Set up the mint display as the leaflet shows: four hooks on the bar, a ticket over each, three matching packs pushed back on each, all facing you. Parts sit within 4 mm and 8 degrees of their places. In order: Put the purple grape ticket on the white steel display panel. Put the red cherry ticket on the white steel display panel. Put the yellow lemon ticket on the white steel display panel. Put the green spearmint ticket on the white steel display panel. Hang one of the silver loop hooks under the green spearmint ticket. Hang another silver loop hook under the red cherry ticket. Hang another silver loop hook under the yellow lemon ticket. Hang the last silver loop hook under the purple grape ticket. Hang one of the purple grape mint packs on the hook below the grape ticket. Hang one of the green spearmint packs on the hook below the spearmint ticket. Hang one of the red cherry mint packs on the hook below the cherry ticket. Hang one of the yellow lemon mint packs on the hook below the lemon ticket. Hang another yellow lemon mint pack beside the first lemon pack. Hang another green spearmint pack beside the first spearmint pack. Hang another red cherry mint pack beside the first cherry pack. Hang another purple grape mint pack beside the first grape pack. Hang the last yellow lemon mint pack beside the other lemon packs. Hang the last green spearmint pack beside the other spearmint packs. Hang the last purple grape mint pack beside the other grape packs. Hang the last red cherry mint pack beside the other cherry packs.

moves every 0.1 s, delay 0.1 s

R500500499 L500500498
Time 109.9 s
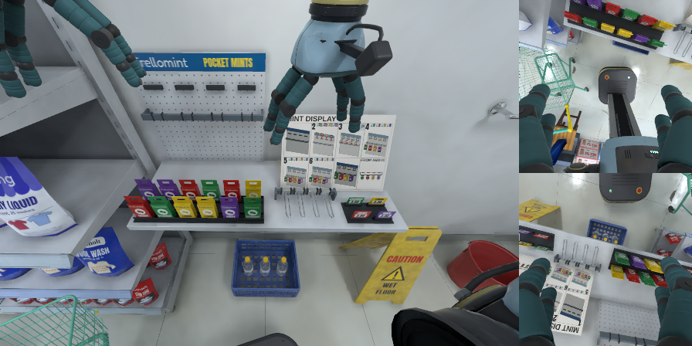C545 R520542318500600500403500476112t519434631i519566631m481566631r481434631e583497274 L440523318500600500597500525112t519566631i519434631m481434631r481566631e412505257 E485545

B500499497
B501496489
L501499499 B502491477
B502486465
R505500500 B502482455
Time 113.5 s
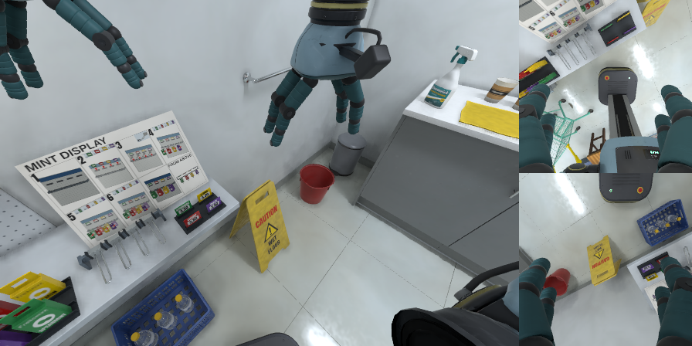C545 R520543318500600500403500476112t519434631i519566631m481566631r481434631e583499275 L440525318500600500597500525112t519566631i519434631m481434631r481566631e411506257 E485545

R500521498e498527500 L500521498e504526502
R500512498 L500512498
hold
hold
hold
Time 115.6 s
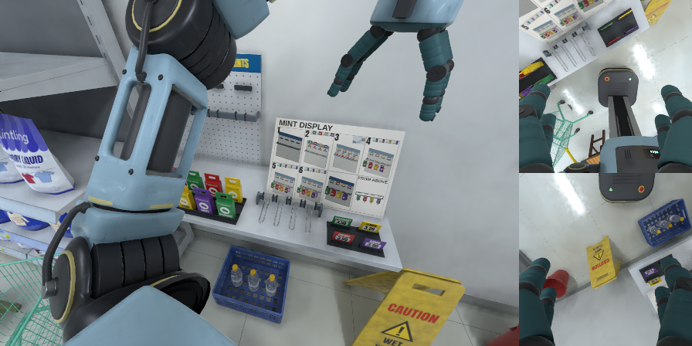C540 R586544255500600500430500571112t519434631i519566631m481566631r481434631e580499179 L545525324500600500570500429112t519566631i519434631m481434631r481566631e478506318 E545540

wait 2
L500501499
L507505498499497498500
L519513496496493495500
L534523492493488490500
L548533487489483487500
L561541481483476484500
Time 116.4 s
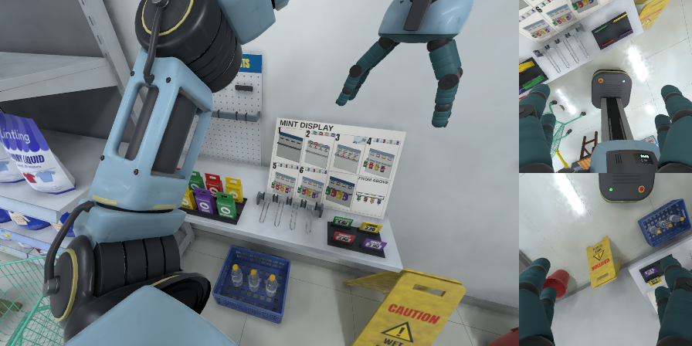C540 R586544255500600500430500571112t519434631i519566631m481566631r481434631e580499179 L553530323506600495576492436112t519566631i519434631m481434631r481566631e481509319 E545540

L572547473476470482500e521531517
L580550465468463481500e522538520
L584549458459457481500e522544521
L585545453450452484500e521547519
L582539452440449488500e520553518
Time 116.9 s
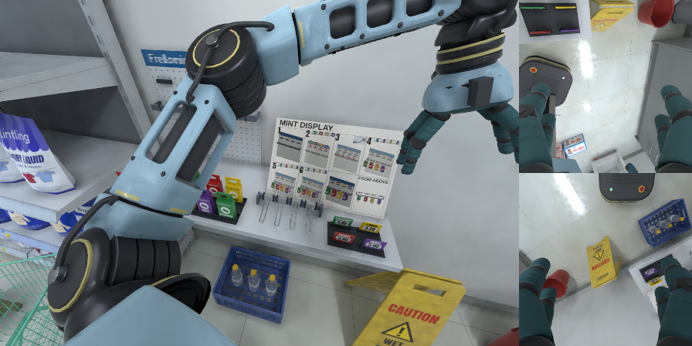C540 R586544255500600500430500571112t519434631i519566631m481566631r481434631e580499179 L585550309538587468589457489112t519566631i519434631m481434631r481566631e491524326 E545540

L576531455431447492500e519557516
L568524463423447497500e516563514
L559519475417448501500e514566510
L549516488412451503500e511566506
L538517502410455504500e506566502
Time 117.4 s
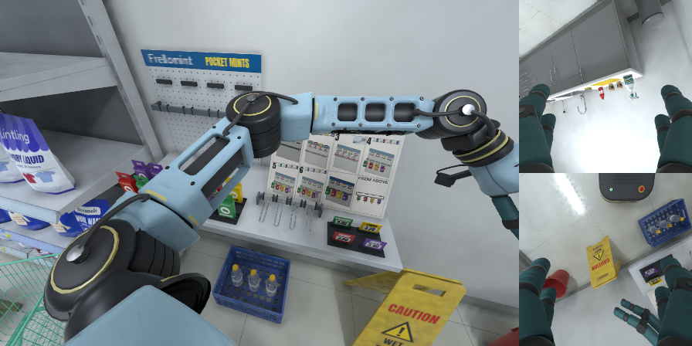C540 R586544255500600500430500571112t519434631i519566631m481566631r481434631e580499179 L617561292577536448557496582112t519566631i519434631m481434631r481566631e498548330 E545540

L526520515411459503500e503563499
L515526525415463502500e499562496
L505529529421467500500e498558493
L497532531429470499500e497552491
L492534530439473498500e496544490
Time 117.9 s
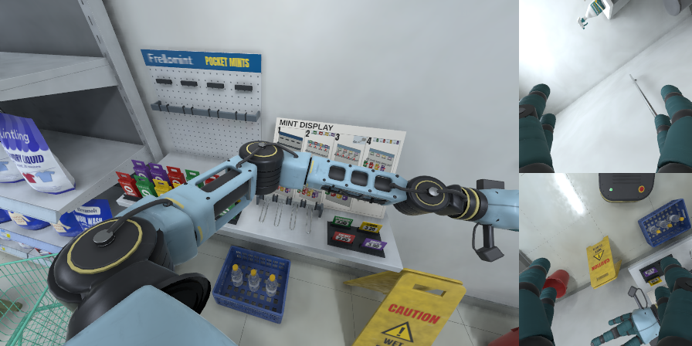C540 R586543255500600500430500571112t519434631i519566631m481566631r481434631e580499179 L627569300598494483513589543112t519566631i519434631m481434631r481566631e499570329 E545540

L489531527450477497500e496536490
L489526521462482497500e497527491
L491519514474487498500e498519493
L494511508485493498500e499511496
L496505503
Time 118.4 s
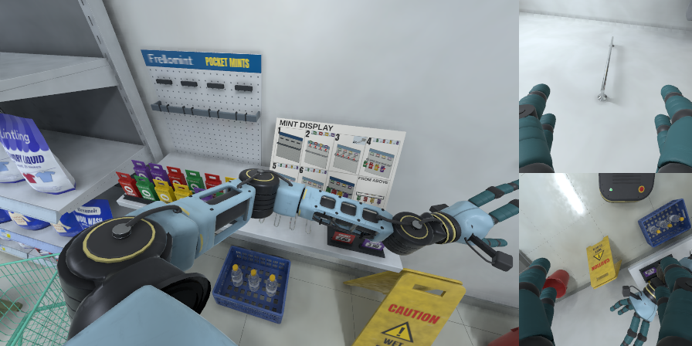C540 R586544255500600500430500571112t519434631i519566631m481566631r481434631e580499179 L624581311598492516510598486112t519566631i519434631m481434631r481566631e497581326 E545540

hold
L498500500500499500500
hold
hold
L494503500495496499500t500493500i500507500m500507500r500493500
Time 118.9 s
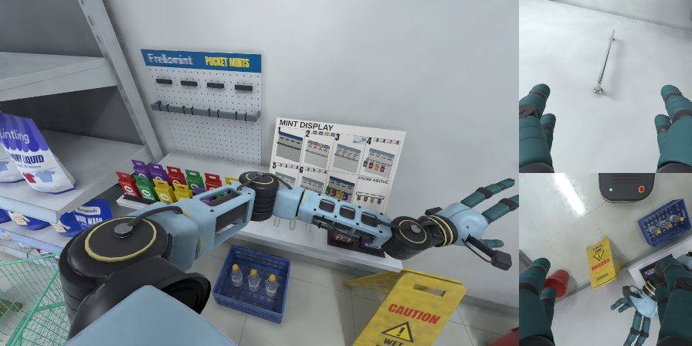C540 R586543255500600500430500571112t519434631i519566631m481566631r481434631e580499179 L623582311598492518512598483112t519566631i519434631m481434631r481566631e497582326 E545540

L489508500490492497500t500488500i500512500m500512500r500488500
L484513500486488495500t500488500i500512500m500512500r500488500
L481514500484486494500t500489500i500511500m500511500r500489500
L480515500483485494500t500489500i500511500m500511500r500489500
L480515500482485494500t500489500i500511500m500511500r500489500
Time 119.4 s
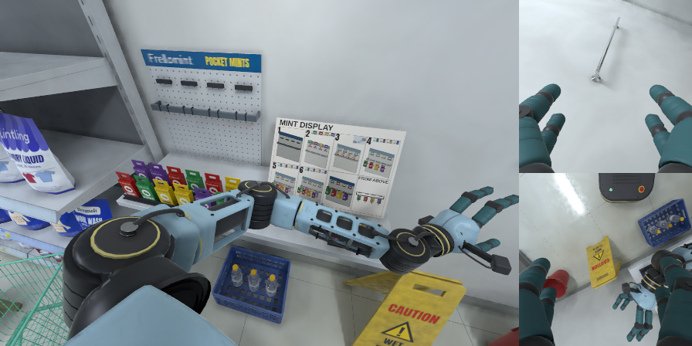C540 R586543255500600500430500571112t519434631i519566631m481566631r481434631e580499179 L618586312594491532519593470087t519551631i519448631m481448631r481552631e495590323 E545540

L480516500482484494500t500500499i500501500m500501500r500499500e500521484
L480516500482484494500t500494500i500511500m500511500r500489500
L480516500482484494500t500497500i500504500m500504500r500496500
L480516500482484494500r500497499
L480516500482484494500t500494499i500507499m500507499r500493499
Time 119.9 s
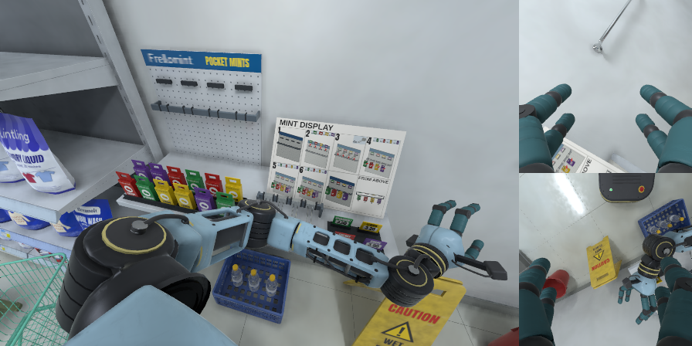C540 R586543255500600500430500571112t519434631i519566631m481566631r481434631e580499179 L610593313584496554535581452067t519542631i519459632m481459632r481541632e495598316 E545540

L480515501482484494500t500487499i500519498m500519498r500481498
L480515500482484494500t500501500i500499500m500499500r500501500
L480515501482484494500i500495500m500495500r500505500
L480515500482484494500e502511482
L480515501482484494500t500503500i500495500m500495500
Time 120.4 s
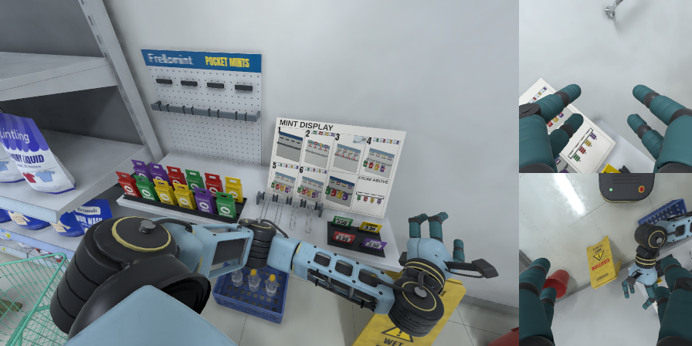C540 R586543255500600500430500571112t519434631i519566631m481566631r481434631e580499179 L602600314570506571553563443061t519540631i519462631m481462631r481538631e495605308 E545540

L480515501482484495500
L480516502482484495500
L480515501482484495500
L480515501482484494500
L480515501482484494500
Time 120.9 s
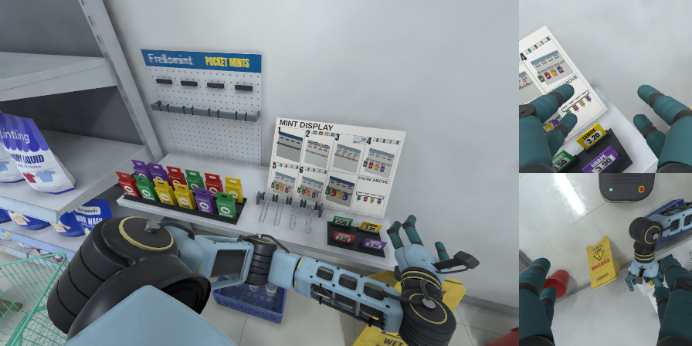C540 R586543255500600500430500571112t519434631i519566631m481566631r481434631e580499179 L594607314554522581570543443066t519541631i519459631m481459631r481541631e495609300 E545540

L480515501482485494500
L480515502482485495500
L480515502482484495500
L481514502482484494500e499507479
L480515502482484494500e498508477
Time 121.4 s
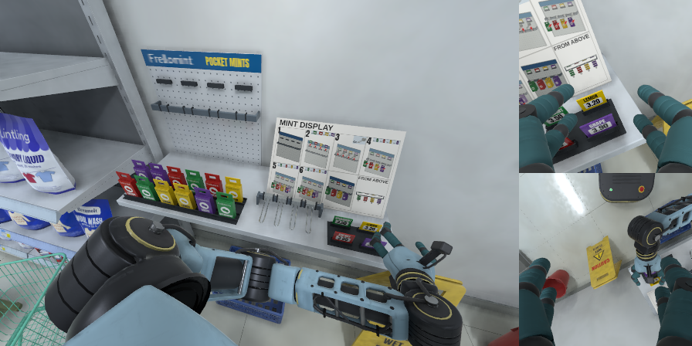C540 R586543255500600500430500571112t519434631i519566631m481566631r481434631e580499179 L585614315538540583584523451066t519541631i519459631m481459631r481541631e495613293 E545540

L480515502482484495500
L480515502483485495500
L480515502483485495500e498503491
L481514502484486495500e498503495
L486510502488489497500
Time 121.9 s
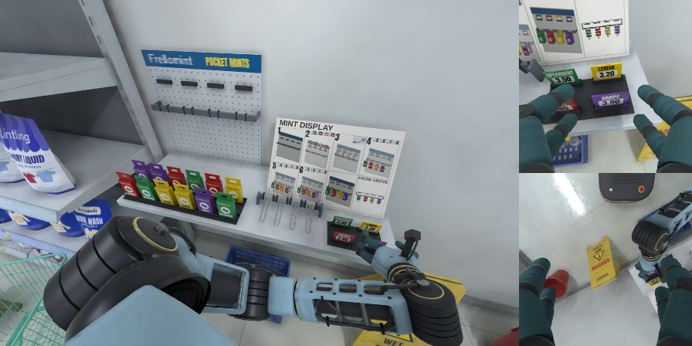C540 R586544255500600500430500571112t519434631i519566631m481566631r481434631e580499180 L577621316524559577594505467066t519541631i519459631m481459631r481541631e493615287 E545540

L492504501494494498500
hold
hold
L499500500
hold
L505502499
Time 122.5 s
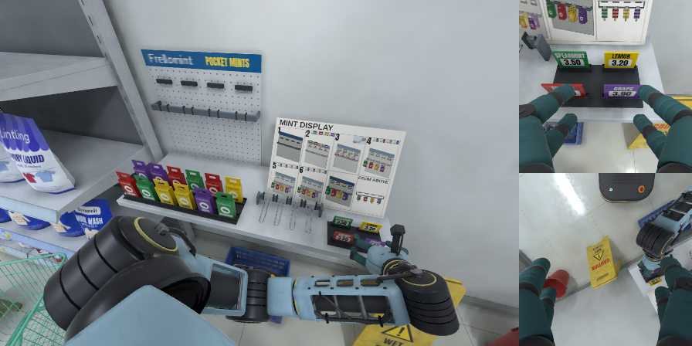C540 R586543255500600500430500571112t519434631i519566631m481566631r481434631e580499179 L575623317520564574597500474066t519541631i519459631m481459631r481541631e493616286 E545540

L514505497e511492505
L519510499
L518514504
L512517509499501500500
L507518513
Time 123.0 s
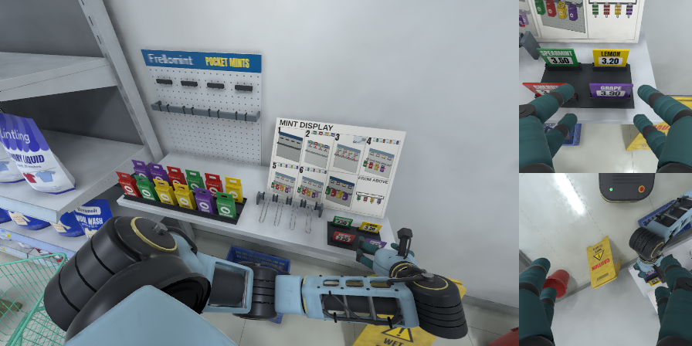C540 R586544255500600500430500571112t519434631i519566631m481566631r481434631e580499180 L581627317519564574597501474066t519541631i519459631m481459631r481541631e497613287 E545540

L503515512
hold
L499504503
hold
hold
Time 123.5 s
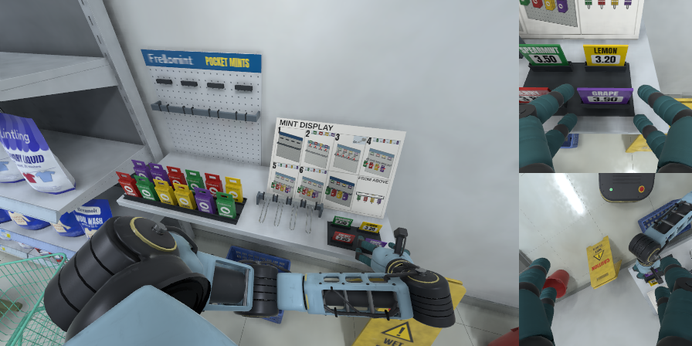C540 R586544255500600500430500571112t519434631i519566631m481566631r481434631e580499179 L582631320520564574596500474066t519541631i519459631m481459631r481541631e497613288 E545540

hold
hold
hold
L498499500
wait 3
Lt500495500i500505500m500505500r500495500
hold
Lt500495500r500495500
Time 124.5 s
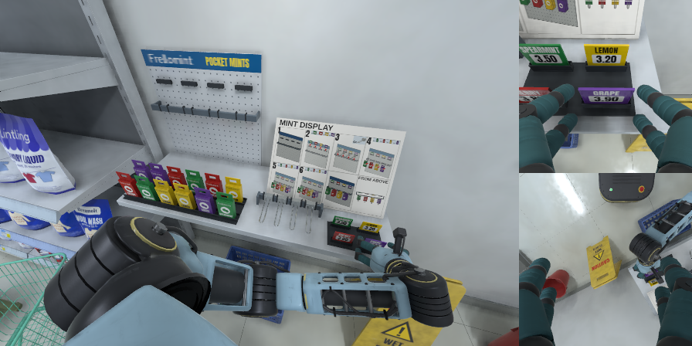C540 R586544255500600500430500571112t519434631i519566631m481566631r481434631e580499179 L582631320520564574596500473060t519538631i519462631m481462631r481538631e497613288 E545540

Lt500495500i500505500m500505500r500495500
Lt500495500i500505500m500505500r500495500
Lt500499500i500501500m500501500r500499500
Lt500494499i500510499m500509499r500491499
Lt500488498i500520496m500518496r500482497
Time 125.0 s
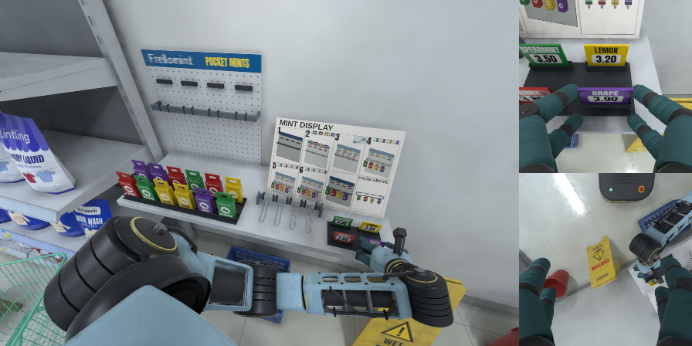C540 R586544255500600500430500571112t519434631i519566631m481566631r481434631e580499179 L582631320520564574596500473053t519534631i519465631m481467631r481533631e497613288 E545540

Lt500483497i500526494m500524494r500476494
Lt500486497i500522495m500515496r500485496
L499493500t500486498i500520496m500505499r500495499
L499483500t500489498i500515497m500495502r500505502
L497469501t500492499i500512498m500491503r500509503
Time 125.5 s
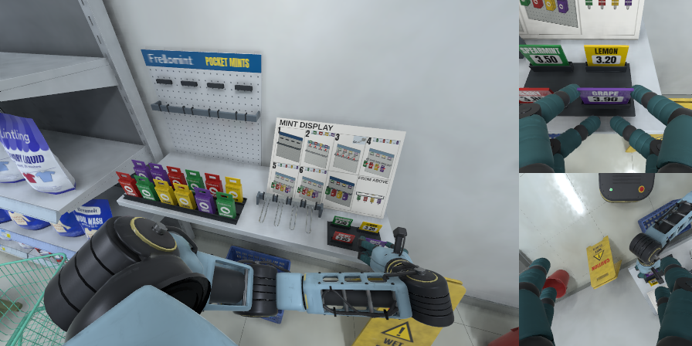C540 R586544255500600500430500571112t519434631i519566631m481566631r481434631e580499179 L582630320520564574596500473051t519533631i519466631m481486627r481514627e497613288 E545540

L494456504501500499500t500493500i500510499m500490503r500510503
L486450512503500499500t500495500i500508499m500491502r500509502
L475450523506500499500t500495500i500507499m500493501r500507501e493503506
L466453532508500498500t500496500i500506500m500494501r500505501e486508502
L460456537509499498500i500506499r500504500e483511498
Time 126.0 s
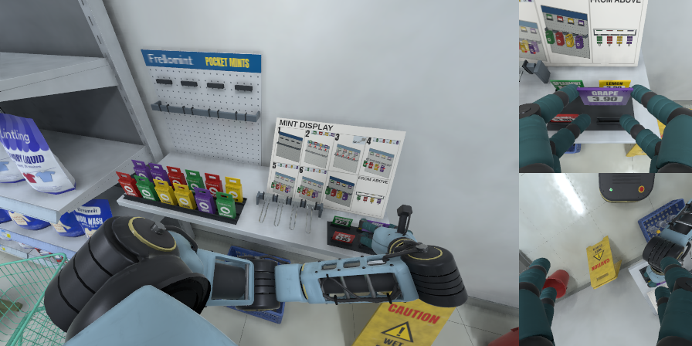C540 R586544255500600500430500571112t519434631i519566631m481566631r481434631e580499179 L576610326522561576596500472052t519533631i519465631m481474630r481526630e496613290 E545540

L458458539509499498500t500497499i500505499m500497500e483510501
L458458539509499498500i500506499r500502500
L458459540509499498500t500496499i500507499m500500499r500500501
L458459540508498499500t500493500i500511499m500504500r500496500
L457460540508498499500t500491499i500514498m500507499r500493499
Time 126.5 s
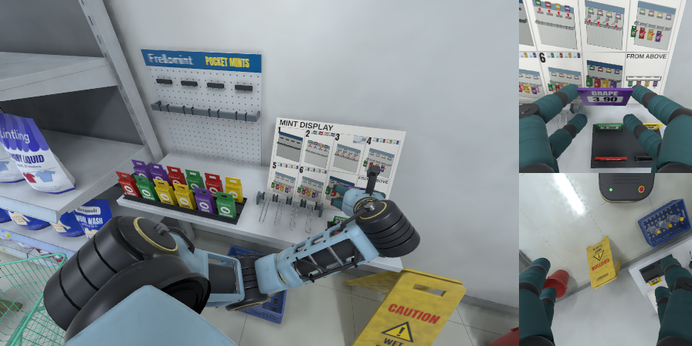C540 R586543255500600500430500571112t519434631i519566631m481566631r481434631e580499179 L559593343524551583596499473052t519533631i519465631m481472630r481528631e489616294 E545540

L457460540507499499500e484496526
L456461540506499499500t500493499i500511498m500502499r500498499e484495527
L456462541505499499500t500495499i500509499m500498500r500502500e486493527
L456463541504499499500i500508500m500496501r500504501e488492525
L456464541504500499500t500496500i500507500m500495501r500505501e489491525
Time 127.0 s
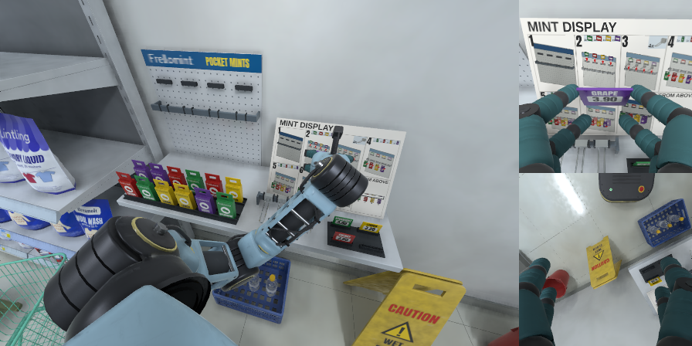C540 R586544255500600500430500571112t519434631i519566631m481566631r481434631e580499179 L542577360524544586596500473052t519533631i519465631m481475630r481524630e483614304 E545540

L456464541t500497500i500506500e490489525
L455465541i500506499m500497500r500503500e491487525
L455466542502499500500e492484526
L454467542501499500500t500495499i500508499m500501500r500499500e492483526
L454469543t500494499i500510499m500503500r500497500e493481527
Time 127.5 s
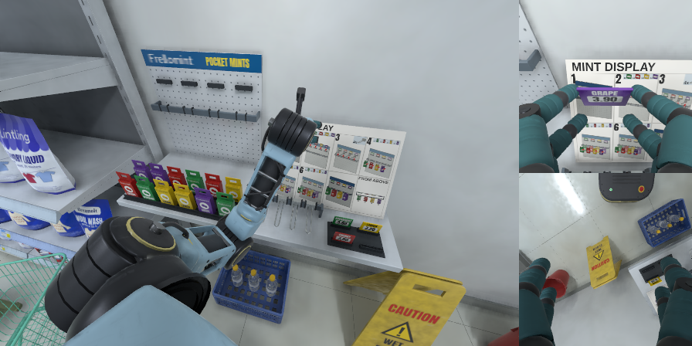C540 R586544255500600500430500571112t519434631i519566631m481566631r481434631e580499179 L523563378524542588596500473052t519533631i519465631m481471630r481528631e480608315 E545540

L454470543499499500500t500493499i500512498m500505499r500495499e493478527
L454471543498499500500i500511498e492475528
L453472543497500501500t500495500i500510499m500501500r500499500
L453473544497500501500i500508499m500498500r500502500
L452474544496500501500t500496500i500507500m500496501r500504501e482466529
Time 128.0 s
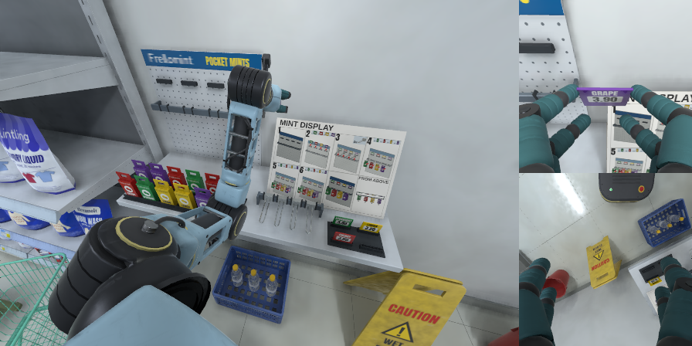C540 R586543255500600500430500571112t519434631i519566631m481566631r481434631e580499179 L504551397524545586596500473052t519533631i519465631m481475630r481525630e477597327 E545540

L452475545495499501500i500506500e479463528
L452476545494499502500m500497501r500503501
L455478542494499502500t500496499i500506499
L460481536495500501500i500507499m500499500r500501500
L471486526497500501500m500501500r500499500
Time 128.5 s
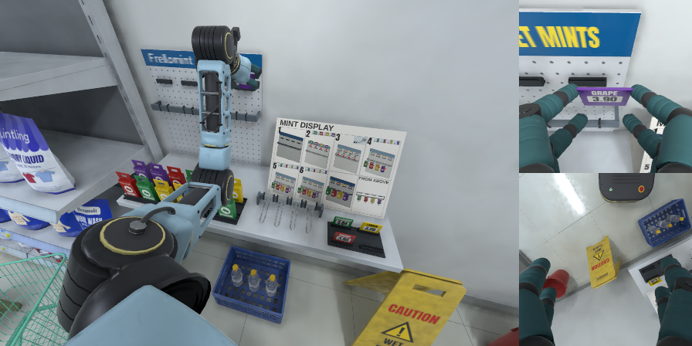C540 R586544255500600500430500571112t519434631i519566631m481566631r481434631e580499179 L486542416522554581596500474052t519533631i519465632m481471631r481528631e469581337 E545540

L483491514i500508499
Lt500495499i500509498m500503499r500497499
hold
Li500509499
hold
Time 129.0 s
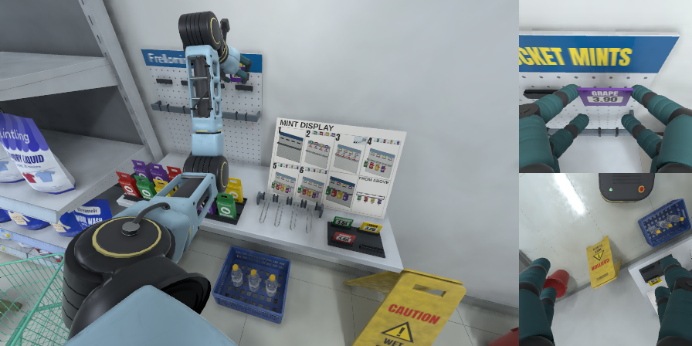C540 R586544255500600500430500571112t519434631i519566631m481566631r481434631e580499179 L481540420522555581596500474052t519533631i519465631m481474630r481526630e467577339 E545540

Li500508499m500500501r500501500
hold
L501499498t500495500
Lm500499500
hold
L501499498i500507500
Lt500496500m500499500r500501501
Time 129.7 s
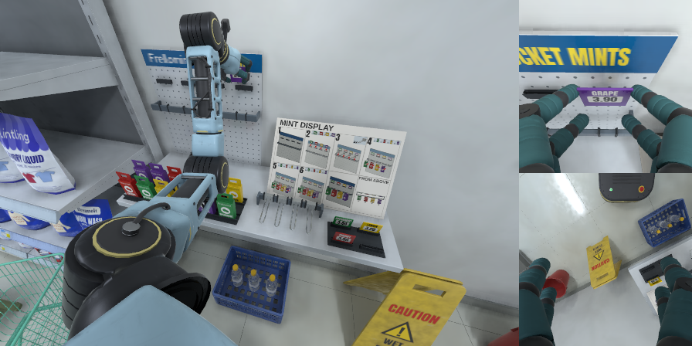C540 R586544255500600500430500571112t519434631i519566631m481566631r481434631e580499179 L482540420522555581596500474052t519533631i519465632m481473631r481527630e468577339 E545540

hold
Li500507499
L500499499
L503500506
L507501513501500500500m500499500
L509504517502500500500
L508507516
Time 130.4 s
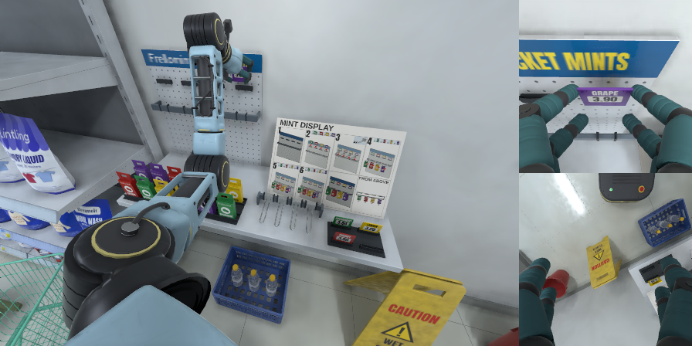C540 R586544255500600500430500571112t519434631i519566631m481566631r481434631e580499179 L484540423522554581596500474052t519534632i519465631m481472631r481528631e468576339 E545540

L505509511
L502510505500500500500t500495499
L501510501499500501500i500507499m500501500
L501510500498500501500
L501509500496500501500
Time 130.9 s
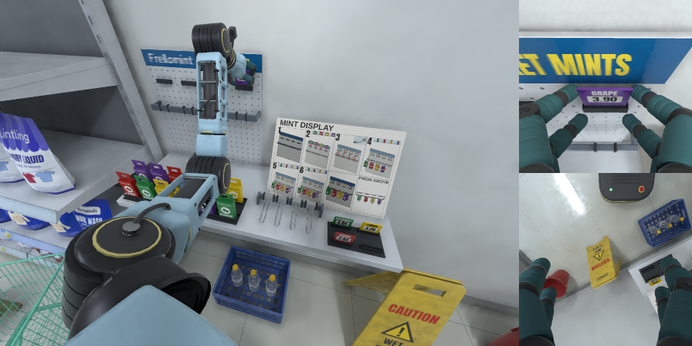C540 R586544255500600500430500571112t519434631i519566631m481566631r481434631e580499179 L485545427522555581596501474052t519533631i519465631m481472631r481528631e469577339 E545540

L500507500496500501500
L500504499
Lt500496500m500499500
L500500499499500500500
Lr500501500
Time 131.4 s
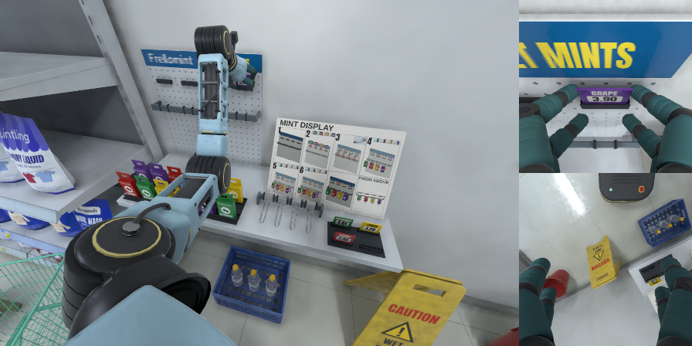C540 R586544255500600500430500571112t519434631i519566631m481566631r481434631e580499179 L485547427521558579596501474052t519533631i519465631m481472631r481528631e469577339 E545540

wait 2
Lt500498500i500503500r500499500
Lt500501500i500501500r500499500
Lt500502500i500498500m500498500r500502500
Lt500504500i500496500m500495500r500505500
Lt500509500i500491500m500488500r500513500
Lt500510499i500490499m500489500r500512500
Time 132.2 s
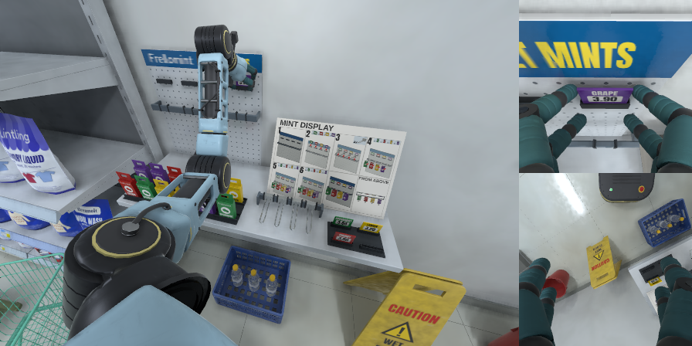C540 R586544255500600500430500571112t519434631i519566631m481566631r481434631e580499179 L485547427521558579596501473060t518537631i519461631m481468631r481532631e469577339 E545540

Lt500509499i500490499
Lt500503499i500495499
Lt500498500i500501500m500498500
Lt500496500i500505500
L498496492499500500500
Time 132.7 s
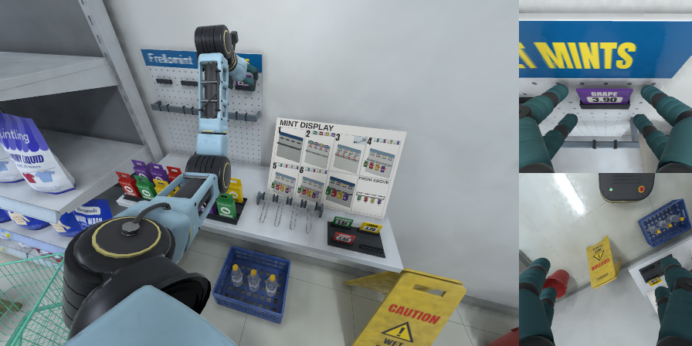C540 R586544255500600500430500571112t519434631i519566631m481566631r481434631e580499179 L485547427521558578596501474072t518543631i519455631m481460631r481541631e469577339 E545540

L496493483496500500500
L496489470495500501500
L500488457
L514490452500500500500e506513495
L535495455505500498500e513520491
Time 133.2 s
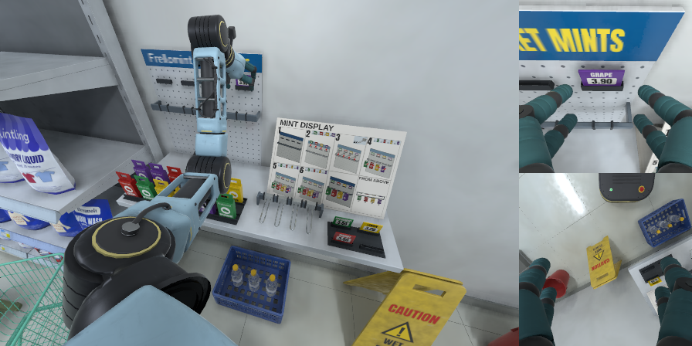C540 R586544255500600500430500571112t519434631i519566631m481566631r481434631e580499179 L485544415521561577596500474067t518541631i519458631m481460631r481541631e470578338 E545540

L551500461508500497500
L560506463509500497500
L560512462509501498500
L557519460507501498500
L553524457506501498500
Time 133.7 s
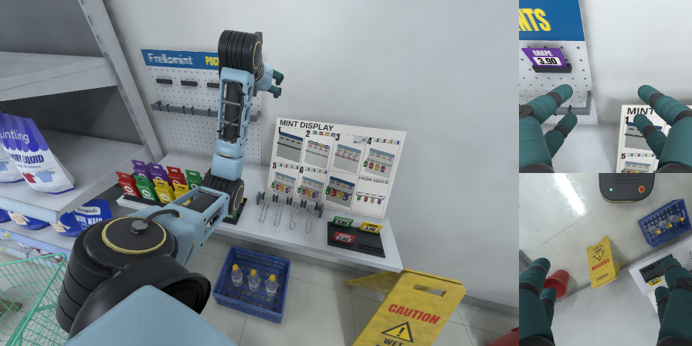C540 R586544255500600500430500571112t519434631i519566631m481566631r481434631e580499179 L507547399522550583597500474067t518541631i519458631m481460631r481541631e478590331 E545540

L550529456e512531475
L547533455502500499500e509529475
L543536454e506528474
L540539454e505528472
L537541453e504526471
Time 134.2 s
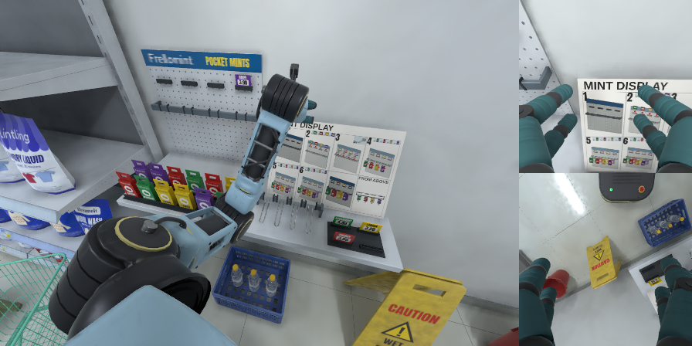C540 R586544255500600500430500571112t519434631i519566631m481566631r481434631e580499179 L527560381523547585597500474067t518541631i519458631m481460631r481541631e481602321 E545540

L534543453498501500500e502525471
L532544453497501501500e501523471
L530545454496501501500e501521471
L529546454496500501500e500519471
L528547454496500501500e499518471
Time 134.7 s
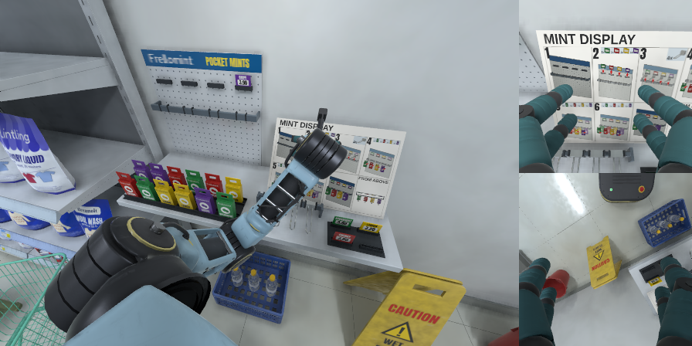C540 R586544255500600500430500571112t519434631i519566631m481566631r481434631e580499179 L540579362523550584596500474067t518541631i519458631m481460631r481541631e481612308 E545540

L526548454495500501500e499516471
L524548454495500501500e498515471
L522549454494500501500e500515463
L521549454494501501500e501515458
L521550454493501501500
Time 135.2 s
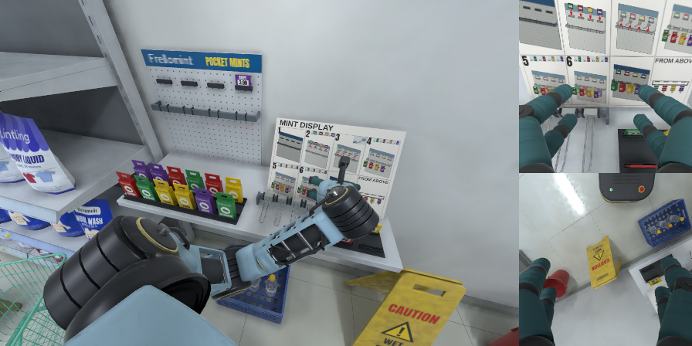C540 R586544255500600500430500571112t519434631i519566631m481566631r481434631e580499179 L551600343522555580597500474067t518541631i519458631m481460631r481541631e481619294 E545540

L520550454494500502500e500510457
L520550455494500502500e501507456
L518547458494500502500
L516541462494501501500
L512530472
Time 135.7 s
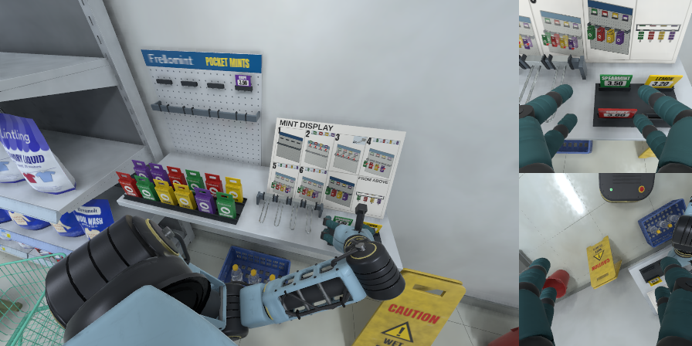C540 R586544255500600500430500571112t519434631i519566631m481566631r481434631e580499180 L559620325520563575597501474067t518541631i519458631m481460631r481541631e481622278 E545540

L506517484
L502508493
hold
hold
L499499500
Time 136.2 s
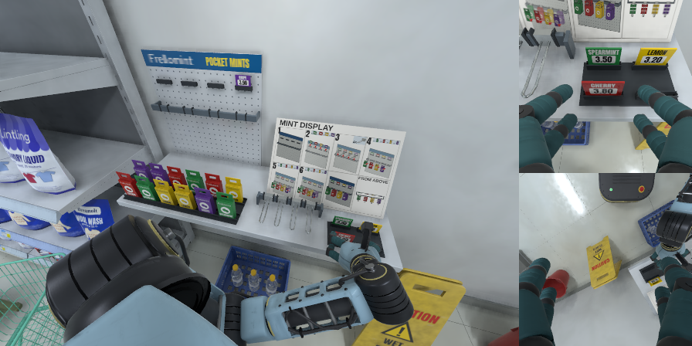C540 R586544255500600500430500571112t519434631i519566631m481566631r481434631e580499180 L561625320520564574596500473067t518541631i519458631m481460631r481541631e480622276 E545540

hold
hold
L498499501
hold
L498500502
L498500501
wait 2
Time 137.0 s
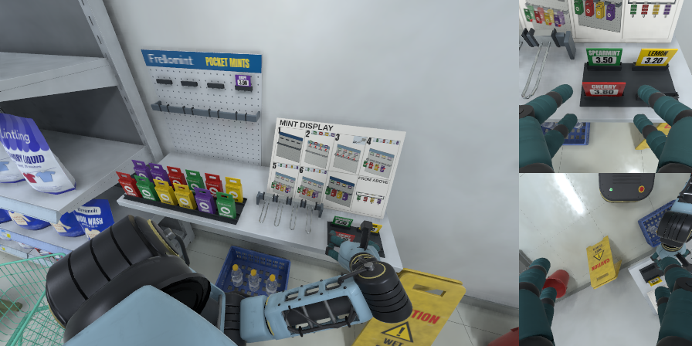C540 R586544255500600500430500571112t519434631i519566631m481566631r481434631e580499180 L561625321521564574596500473067t518541631i519458631m481460631r481541631e480622276 E545540

hold
L499505505
L500511510
L501516514
L501517514
L500512510
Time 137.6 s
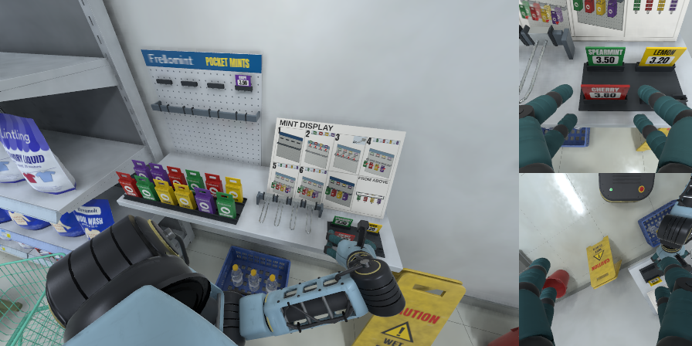C540 R586544255500600500430500571112t519434631i519566631m481566631r481434631e580499179 L561629325520564574596500473067t518541631i519458631m481459631r481541631e479622277 E545540

hold
hold
hold
hold
Lt500494500i500506500m500505500r500495500
hold
